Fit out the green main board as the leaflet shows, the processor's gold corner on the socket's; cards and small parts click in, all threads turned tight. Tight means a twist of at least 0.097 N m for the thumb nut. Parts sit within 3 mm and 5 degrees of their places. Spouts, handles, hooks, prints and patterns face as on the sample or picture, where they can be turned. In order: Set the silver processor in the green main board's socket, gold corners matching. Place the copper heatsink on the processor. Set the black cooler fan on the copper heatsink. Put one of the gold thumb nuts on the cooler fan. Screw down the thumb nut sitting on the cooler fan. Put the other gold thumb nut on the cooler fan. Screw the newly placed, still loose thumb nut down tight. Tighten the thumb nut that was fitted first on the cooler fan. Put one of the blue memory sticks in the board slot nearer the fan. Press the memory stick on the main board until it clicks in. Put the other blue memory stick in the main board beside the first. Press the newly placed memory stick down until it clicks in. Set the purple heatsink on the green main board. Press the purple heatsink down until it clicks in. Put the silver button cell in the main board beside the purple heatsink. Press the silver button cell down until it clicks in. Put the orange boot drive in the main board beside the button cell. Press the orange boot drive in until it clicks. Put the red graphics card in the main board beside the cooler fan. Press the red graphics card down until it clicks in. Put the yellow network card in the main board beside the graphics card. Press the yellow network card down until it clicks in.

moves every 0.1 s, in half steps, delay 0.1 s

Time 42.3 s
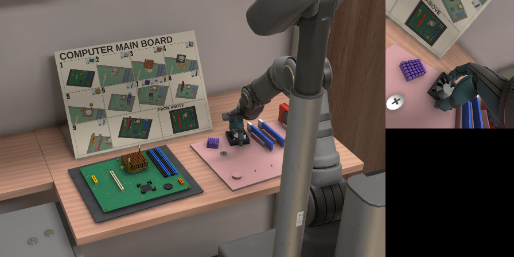C532 R533741623500600500481500598055t512503604i520571605m505571605e560650536

Rt501515500i499494500m500496499
Rt501515499i500493500m500494499
Rt501515499i500492500m500493499
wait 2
R498486499
R494472495
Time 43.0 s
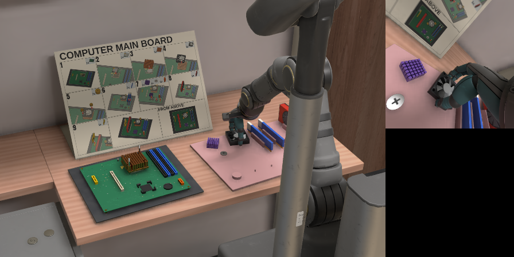C532 R533741623500600500481500598052t513506605i520571605m506571605e560650536

R469456485500496500500
R439448468500494500500
R407452451500490500500
R386460439500488500500
